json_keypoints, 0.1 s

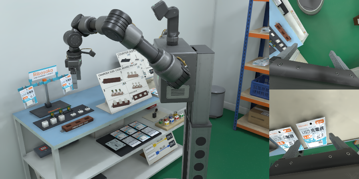R -12 -724 856, -18 19 -97, -75 -66 0, 99. L 545 205 1232, 0 0 -100, 0 100 0, 110. Base. Camera 312 1495 1703, -3 -93 -38, -100 4 -2
{"right": {"points": [9.7, -747.4, 971.8, 32.9, -684.8, 855.7, -56.0, -763.8, 856.3]}, "left": {"points": [544.7, 204.9, 1351.8, 544.6, 269.8, 1231.8, 544.6, 139.8, 1231.9]}, "base": [0.0, 0.0, 0.000]}

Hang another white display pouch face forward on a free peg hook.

{"right": {"points": [10.5, -747.4, 949.5, 33.1, -685.0, 833.1, -55.9, -763.9, 834.3]}, "left": {"points": [545.2, 204.1, 1351.8, 545.1, 269.1, 1231.7, 545.1, 139.1, 1231.8]}}
